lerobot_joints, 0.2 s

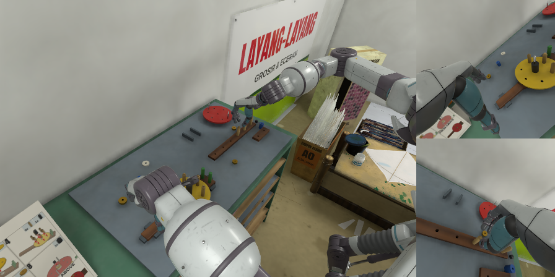R joints 111 57 -95 117 42 -82 91, 727 -265 933, 4 -2 -100, 91 -42 5, 23, tips 21 37 153, 34 80 155, 9 80 154. L joints 98 64 -66 89 84 -60 -4, 812 420 1002, -1 0 -100, -90 44 0, 119, tips 21 14 152, 34 -129 154, 9 -130 155. Torso joints 442. Base. Camera 499 808 1677, 27 -73 -63, -92 -39 7
{"right_j1.pos": 110.8, "right_j2.pos": 57.3, "right_j3.pos": -94.8, "right_j4.pos": 117.3, "right_j5.pos": 42.2, "right_j6.pos": -81.6, "right_j7.pos": 90.9, "right_grip.pos": 20, "right_thumb_x.pos": 21.0, "right_thumb_y.pos": 36.5, "right_thumb_z.pos": 153.4, "right_index_x.pos": 33.9, "right_index_y.pos": 80.1, "right_index_z.pos": 154.5, "right_middle_x.pos": 9.3, "right_middle_y.pos": 80.2, "right_middle_z.pos": 154.1, "left_j1.pos": 97.9, "left_j2.pos": 64.2, "left_j3.pos": -66.2, "left_j4.pos": 89.2, "left_j5.pos": 84.3, "left_j6.pos": -59.8, "left_j7.pos": -3.8, "left_grip.pos": 100, "left_thumb_x.pos": 21.1, "left_thumb_y.pos": 13.9, "left_thumb_z.pos": 151.7, "left_index_x.pos": 33.6, "left_index_y.pos": -129.2, "left_index_z.pos": 153.9, "left_middle_x.pos": 9.1, "left_middle_y.pos": -130.1, "left_middle_z.pos": 154.5, "t1.pos": 442.0, "forward.pos": 0.0, "left.pos": 0.0, "turn_left.pos": 0.0}

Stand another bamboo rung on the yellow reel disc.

{"right_j1.pos": 110.0, "right_j2.pos": 57.2, "right_j3.pos": -94.9, "right_j4.pos": 116.9, "right_j5.pos": 41.5, "right_j6.pos": -81.0, "right_j7.pos": 91.1, "right_grip.pos": 19, "right_thumb_x.pos": 21.0, "right_thumb_y.pos": 36.3, "right_thumb_z.pos": 153.4, "right_index_x.pos": 34.0, "right_index_y.pos": 80.2, "right_index_z.pos": 154.6, "right_middle_x.pos": 9.3, "right_middle_y.pos": 80.3, "right_middle_z.pos": 154.1, "left_j1.pos": 97.9, "left_j2.pos": 64.2, "left_j3.pos": -66.2, "left_j4.pos": 89.2, "left_j5.pos": 84.2, "left_j6.pos": -59.8, "left_j7.pos": -3.8, "left_grip.pos": 100, "left_thumb_x.pos": 20.9, "left_thumb_y.pos": 13.9, "left_thumb_z.pos": 151.7, "left_index_x.pos": 33.0, "left_index_y.pos": -129.9, "left_index_z.pos": 153.8, "left_middle_x.pos": 9.1, "left_middle_y.pos": -130.3, "left_middle_z.pos": 154.5, "t1.pos": 441.9, "forward.pos": -0.1, "left.pos": 0.0, "turn_left.pos": 0.0}
